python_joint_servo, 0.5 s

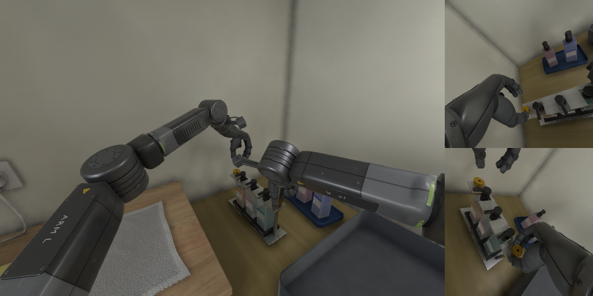R joints 113 0 -96 72 -112 80 -102, 605 87 923, 0 0 -100, 100 -6 0, 23, tips 15 26 124, 24 64 125, 6 65 126, -9 40 66, -21 39 60. L joints 115 31 -91 49 98 -67 -4, 719 243 996, -1 0 -100, -92 39 1, 42, tips 15 -18 124, 23 -75 126, 6 -75 125, -10 -40 66, -21 -39 60. Torso joints 176. Base. Head 25 14. Camera 172 42 1292, 82 41 -40, 42 -90 -7
right.servo_j([1.980, -0.003, -1.675, 1.252, -1.951, 1.390, -1.772])
right.gripper.move(0.023)
right.move_thumb(0.015, 0.026, 0.124)
right.move_index(0.024, 0.064, 0.125)
right.move_middle(0.006, 0.065, 0.126)
right.move_ring(-0.009, 0.040, 0.066)
right.move_little(-0.021, 0.039, 0.060)
left.servo_j([2.009, 0.535, -1.594, 0.860, 1.712, -1.163, -0.068])
left.gripper.move(0.042)
left.move_thumb(0.015, -0.018, 0.124)
left.move_index(0.023, -0.075, 0.126)
left.move_middle(0.006, -0.075, 0.125)
left.move_ring(-0.010, -0.040, 0.066)
left.move_little(-0.021, -0.039, 0.060)
torso.move(0.176)
base.move(0.000, 0.000, 0.000)
head.move(0.443, 0.251)

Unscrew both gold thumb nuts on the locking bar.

right.servo_j([1.980, -0.003, -1.675, 1.253, -1.951, 1.391, -1.771])
right.gripper.move(0.005)
right.move_thumb(0.018, 0.055, 0.114)
right.move_index(0.022, 0.049, 0.120)
right.move_middle(0.006, 0.050, 0.119)
right.move_ring(-0.009, 0.040, 0.062)
right.move_little(-0.020, 0.039, 0.057)
left.move_middle(0.006, -0.076, 0.125)
head.move(0.440, 0.251)
